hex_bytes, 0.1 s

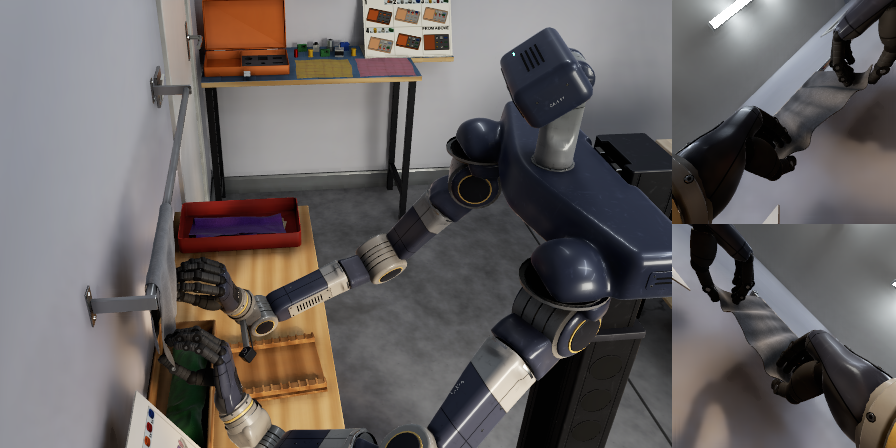R -288 790 996, -90 -34 -27, 42 -83 -36, 18, tips 15 27 124, 21 62 125, 4 59 126, -13 63 121, -28 62 109. L -260 775 820, -94 -34 6, -33 83 -45, 20, tips 15 -27 124, 21 -62 125, 4 -63 125, -12 -65 121, -27 -69 109. Base. Camera 1057, 1 54 84, 100 -1 0

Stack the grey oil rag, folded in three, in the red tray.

7F68147E8800800800E848018108008007EC8008007E78098007EB8007FF7EF8008017FA7E2800800800DD48017F28008008008008008158008008108007FF814800800800800
